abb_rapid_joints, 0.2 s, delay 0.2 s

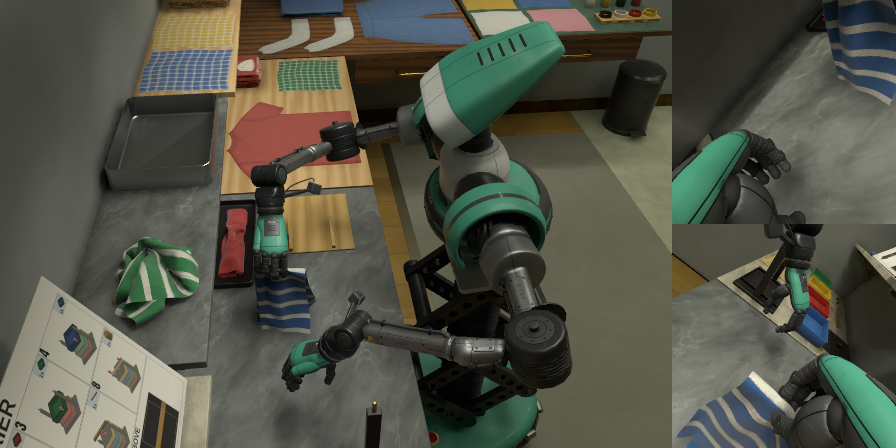R joints 74 18 -61 88 84 -75 -29, 494 80 186, 0 2 -100, 1 100 2, 1, tips 16 41 122, 21 57 124, 4 57 124, -12 54 122, -27 56 109. L joints 20 98 -30 126 75 -41 22, 433 323 109, -8 2 -100, -95 31 8, 45, tips 15 -17 124, 21 -76 125, 4 -76 125, -13 -77 122, -28 -80 110. Torso joints 247. Base. Camera 440 1083 1210, -6 -75 -66, -100 8 0
T_ROB_R: MoveAbsJ [74.2,18.3,-61.2,88.1,84.0,-75.0,-28.8], vmax, fine, tool0;
T_ROB_R: g_MoveTo 0.7;
T_ROB_R: Set_thumb [15.6,41.2,122.0];
T_ROB_R: Set_index [20.8,56.9,124.4];
T_ROB_R: Set_middle [3.7,57.0,123.9];
T_ROB_R: Set_ring [-12.4,54.0,121.8];
T_ROB_R: Set_little [-27.1,55.9,108.9];
T_ROB_L: MoveAbsJ [20.1,98.1,-29.8,125.7,74.7,-40.6,21.9], vmax, fine, tool0;
T_ROB_L: g_MoveTo 44.5;
T_ROB_L: Set_thumb [14.7,-16.9,124.2];
T_ROB_L: Set_index [21.3,-76.3,125.5];
T_ROB_L: Set_middle [4.3,-76.5,125.3];
T_ROB_L: Set_ring [-12.7,-77.1,121.8];
T_ROB_L: Set_little [-27.7,-79.5,109.6];
Set_torso [247.5];
Set_base [0.0,0.0,0.0];

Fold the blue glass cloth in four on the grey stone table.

T_ROB_R: MoveAbsJ [74.4,23.2,-58.3,92.3,86.7,-78.1,-29.0], vmax, fine, tool0;
T_ROB_R: g_MoveTo 0.0;
T_ROB_R: Set_thumb [16.6,48.5,119.4];
T_ROB_R: Set_index [21.0,51.5,122.5];
T_ROB_R: Set_middle [3.8,54.6,123.0];
T_ROB_R: Set_ring [-12.4,53.9,121.8];
T_ROB_R: Set_little [-27.2,55.9,108.9];
T_ROB_L: MoveAbsJ [20.1,98.2,-29.8,125.7,74.7,-40.6,21.9], vmax, fine, tool0;
T_ROB_L: g_MoveTo 44.9;
T_ROB_L: Set_thumb [14.8,-16.4,124.2];
T_ROB_L: Set_index [21.3,-76.0,125.5];
T_ROB_L: Set_middle [4.3,-76.1,125.2];
T_ROB_L: Set_ring [-12.7,-76.9,121.8];
T_ROB_L: Set_little [-27.6,-79.7,109.5];
Set_base [-0.1,0.0,0.0];
